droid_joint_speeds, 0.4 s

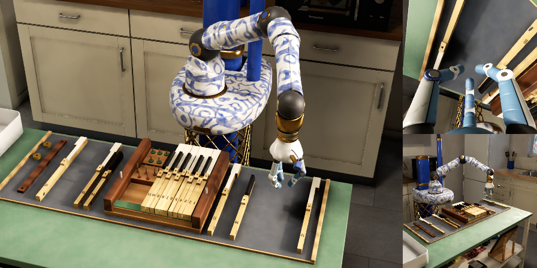R joints -66 55 -48 76 41 66 106, 499 357 116, 2 0 -100, -2 -100 0, 25, tips 0 -20 146, 18 10 146, -17 10 147. Torso joints 519. Base. Camera 1909 507 1197, -80 -23 -55, -27 96 1

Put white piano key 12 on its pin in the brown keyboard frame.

[0.07, 0.37, 0.12, -0.65, 0.03, 0.18, 0.36, 0.82, 0.000, 0.000, 0.000, 0.000, 0.000, 0.000, 0.000, 0.000, 0.000, 0.000, 0.000, 0.000, 0.000]
